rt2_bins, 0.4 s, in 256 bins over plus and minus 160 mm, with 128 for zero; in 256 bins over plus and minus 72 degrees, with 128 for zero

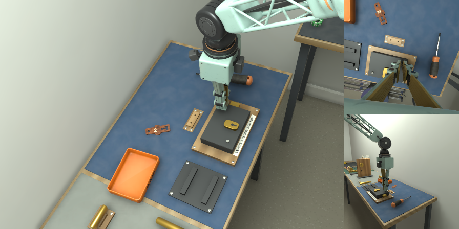R 953 -267 80, 0 0 -100, 9 -100 0, 8. Camera 683 345 990, 35 -46 -82, -88 -45 -13

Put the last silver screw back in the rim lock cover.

0 128 128 126 128 128 128 255
